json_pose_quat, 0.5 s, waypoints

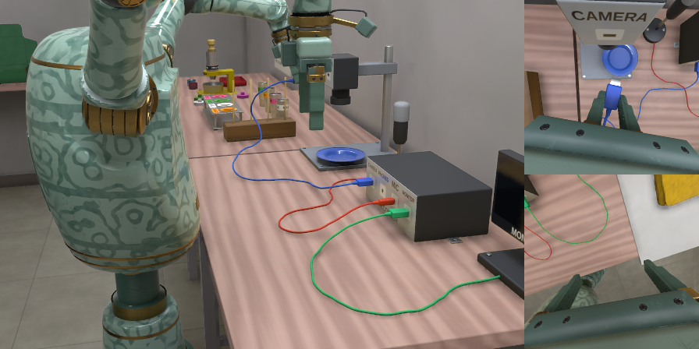R 350 -321 370, 0 0 -100, 0 -100 0, 110. L 439 585 269, 30 -3 -95, -11 -99 0, 24. Base. Camera 213 -1271 591, 6 95 -32, 100 -7 -2
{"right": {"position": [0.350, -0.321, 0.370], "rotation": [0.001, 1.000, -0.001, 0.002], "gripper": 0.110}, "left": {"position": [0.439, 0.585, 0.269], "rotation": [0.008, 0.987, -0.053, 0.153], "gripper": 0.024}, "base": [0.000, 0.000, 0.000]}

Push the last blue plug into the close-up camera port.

{"right": {"position": [0.350, -0.322, 0.370]}, "left": {"position": [0.484, 0.589, 0.281], "rotation": [-0.010, 0.986, 0.056, 0.154], "gripper": 0.000}}
